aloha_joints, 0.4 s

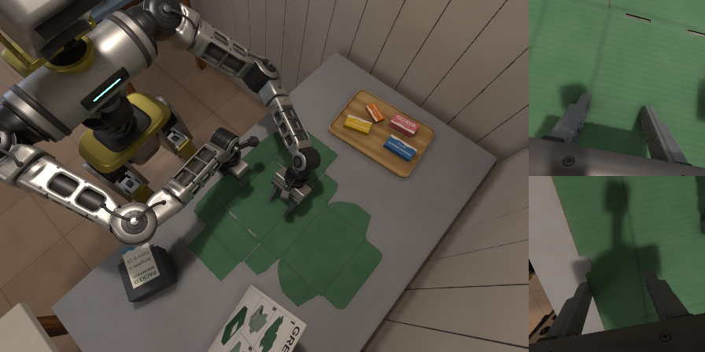R joints 69 -5 -99 86 67 -82 10, 330 106 57, 5 -1 -100, 99 -9 5, 62. L joints 46 29 -55 68 79 -73 -72, 497 125 18, -4 -48 -88, -100 10 -1, 59. Torso joints 469. Base. Camera 626 -119 926, -23 30 -92, 79 61 0
[0.802, 0.500, -0.969, 1.182, 1.378, -1.277, -1.253, 0.54, 1.207, -0.090, -1.736, 1.495, 1.172, -1.434, 0.167, 0.56, 0.469, 0.000, 0.000, 0.000]

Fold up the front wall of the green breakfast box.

[0.788, 0.496, -0.979, 1.176, 1.366, -1.264, -1.260, 0.55, 1.196, -0.106, -1.757, 1.565, 1.116, -1.463, 0.272, 0.55, 0.468, 0.000, 0.000, 0.000]
